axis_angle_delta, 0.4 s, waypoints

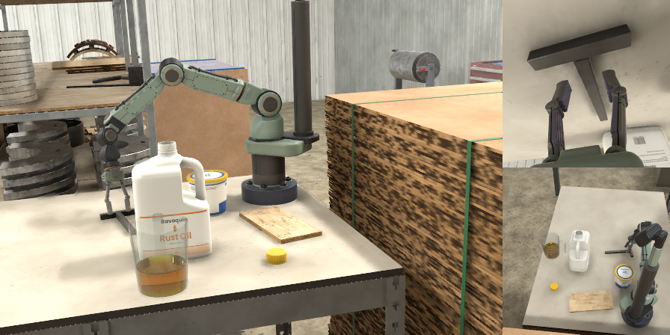R 354 -284 1011, 20 28 -94, -82 57 0, 38. Camera 1567 902 1518, -83 -51 -24, -51 86 -4

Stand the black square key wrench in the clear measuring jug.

position: 0.0 0.1 -1.6; rotation: -0.48 0.12 0.87 0.1
